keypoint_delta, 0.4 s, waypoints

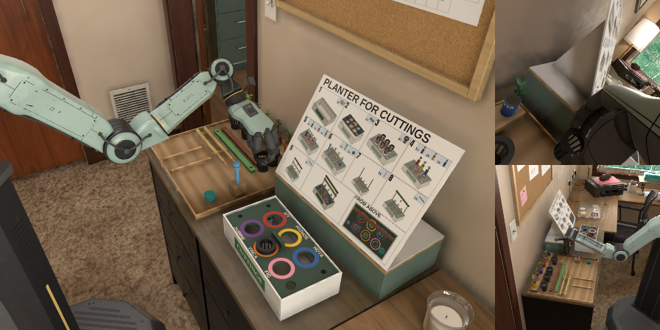R 28 723 1019, 7 99 -8, 66 -11 -74, 41, tips 20 26 149, 31 85 150, 8 87 150, -14 50 71. Base. Camera 1604, -1 60 80, 100 2 0

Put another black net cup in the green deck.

R501469403506498492485503513t501510499i499496499m500495499r500501497
